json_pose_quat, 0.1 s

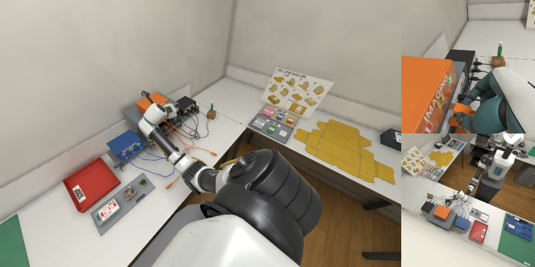R 591 -391 249, 64 -6 -76, -9 -100 0, 4, tips 17 34 124, 16 60 125, 7 45 62, -10 43 56, -22 42 51. Base. Head -50 48. Camera 43 -64 748, 43 -51 -75, -77 -64 0
{"arm": {"position": [0.591, -0.391, 0.249], "rotation": [0.016, 0.938, -0.040, 0.345], "gripper": 0.004, "thumb": [0.017, 0.034, 0.124], "index": [0.016, 0.060, 0.125], "middle": [0.007, 0.045, 0.062], "ring": [-0.010, 0.043, 0.056], "little": [-0.022, 0.042, 0.051]}, "base": [0.000, 0.000, 0.000], "head": [-0.871, 0.838]}

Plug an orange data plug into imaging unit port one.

{"arm": {"position": [0.595, -0.390, 0.248], "rotation": [0.002, 0.947, -0.026, 0.321], "gripper": 0.000, "thumb": [0.018, 0.046, 0.120], "index": [0.018, 0.048, 0.121], "little": [-0.022, 0.042, 0.050]}, "head": [-0.868, 0.839]}
